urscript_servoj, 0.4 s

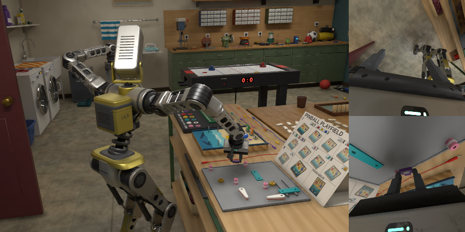R joints 41 118 -84 113 -48 27 119, 264 -495 74, 42 21 -88, -44 90 1, 31. L joints 21 124 -7 104 125 -97 8, 294 448 359, 0 0 -100, 0 -100 0, 110. Torso joints 366. Base. Camera -912 -1145 748, 71 63 -32, 65 -76 -3
servoj([0.7180, 2.0664, -1.4695, 1.9762, -0.8383, 0.4746, 2.0755]) # right
rq_move(184) # right
servoj([0.3649, 2.1679, -0.1236, 1.8158, 2.1845, -1.6948, 0.1344]) # left
rq_move(0) # left
set_torso([0.366])
set_base([0.000, 0.000, 0.0000])

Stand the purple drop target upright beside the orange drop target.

servoj([0.5416, 1.8879, -1.0994, 1.8006, -1.0779, 0.7940, 2.1696]) # right
rq_move(207) # right
set_base([0.000, 0.000, 0.0001])
